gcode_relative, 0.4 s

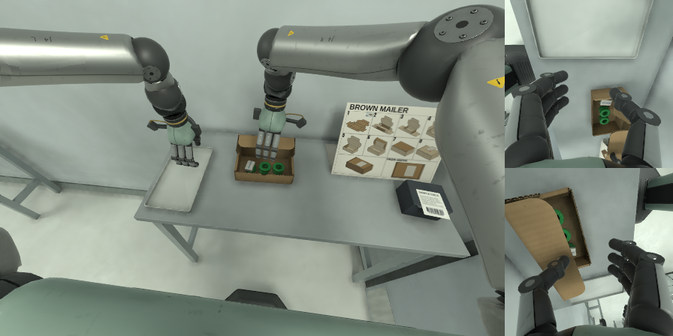R 585 12 204, -14 5 -99, -98 11 14, 59, tips 0 -39 145, 23 38 147, 0 38 146, -23 38 146. L 545 256 198, 14 0 -99, 99 -7 14, 64, tips 0 42 145, 23 -40 147, 0 -40 146, -23 -40 146. Base. Camera 131 11 663, 62 7 -78, 12 -99 0

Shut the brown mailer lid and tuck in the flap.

T1 G91 G1 X61.0 Y-4.1 Z19.1 A2.4 B-3.9 C5.3 S60.1
T2 G91 G1 X0.0 Y0.0 Z0.0 A0.0 B0.0 C0.0 S63.8
